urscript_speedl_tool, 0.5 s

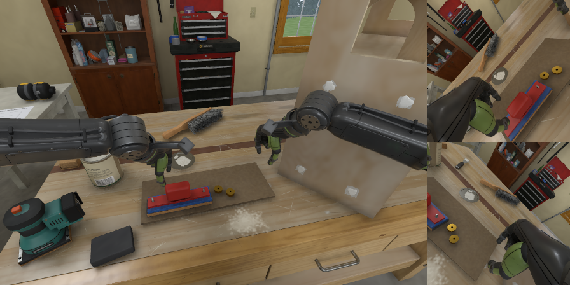R 151 391 470, -2 100 1, -42 -1 91, 24, tips 15 19 124, 15 73 125, 6 43 74, -10 40 66, -21 39 59. L -133 407 405, -1 100 -1, -8 -1 -100, 24, tips 15 -20 124, 15 -73 126, 6 -43 74, -10 -40 66, -21 -39 59. Base. Head -12 36. Camera 552, 0 59 81, 100 0 0

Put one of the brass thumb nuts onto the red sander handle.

speedl(in_tool([-0.003, -0.001, -0.002, 0.00, 0.00, -0.02]), a=5) # right
rq_move(184) # right
set_thumb([0.000, -0.007, 0.002]) # right
set_index([0.000, 0.010, 0.002]) # right
set_middle([0.000, 0.000, 0.002]) # right
set_ring([0.000, 0.000, 0.004]) # right
set_little([0.000, 0.000, 0.000]) # right
speedl(in_tool([0.197, -0.087, 0.061, 0.00, 0.00, 0.22]), a=5) # left
rq_move(187) # left
set_thumb([0.000, 0.000, 0.000]) # left
set_index([0.000, 0.000, 0.000]) # left
set_middle([0.000, 0.000, 0.000]) # left
set_ring([0.000, 0.000, 0.000]) # left
set_little([0.000, 0.000, 0.000]) # left
set_base([0.000, 0.000, 0.000])
set_head([0.00, 0.00])
